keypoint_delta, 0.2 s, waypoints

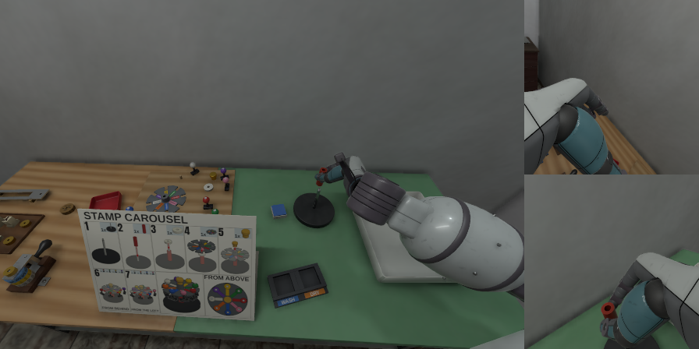R 195 473 476, -48 70 54, 75 0 66, 6, tips 23 38 153, 24 74 154, 8 55 78. L -590 118 232, 42 64 65, 86 -5 -51, 83, tips 21 14 152, 22 -126 154, 8 -54 93. Base. Head -13 45. Camera 677, 0 71 71, 100 0 0

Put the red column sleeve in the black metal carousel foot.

R502510500505500504496500496t501513496i501488496m500500500 L500499500504501499496501503t500500500i500496498m500500500 B500500500
